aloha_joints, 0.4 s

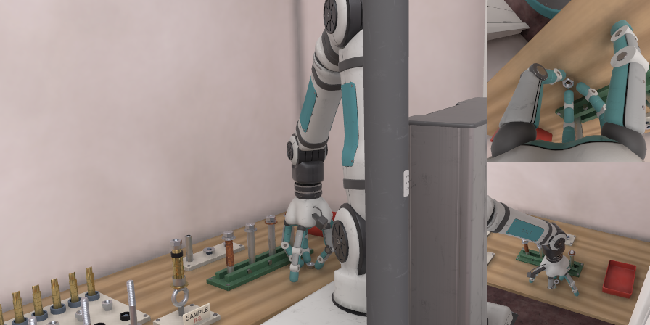R joints 37 2 135 0 43 -34, 343 -213 836, 0 0 -100, 100 -6 0, 29, tips 0 -22 146, 92 -30 144, 13 17 146, -14 19 146, -92 -30 144. Torso joints 538. Camera -417 850 1337, 65 -73 -20, -76 -65 -5
[0.650, 0.028, 2.363, 0.005, 0.748, -0.593, 0.18, 0.000, -0.022, 0.146, 0.092, -0.030, 0.144, 0.013, 0.017, 0.146, -0.014, 0.019, 0.146, -0.092, -0.030, 0.144, 0.538]

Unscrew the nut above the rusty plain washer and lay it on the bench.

[0.650, -0.094, 2.306, 0.004, 0.926, -0.592, 0.20, 0.000, -0.023, 0.147, 0.111, -0.036, 0.130, 0.014, 0.018, 0.146, -0.014, 0.020, 0.146, -0.110, -0.036, 0.131, 0.538]
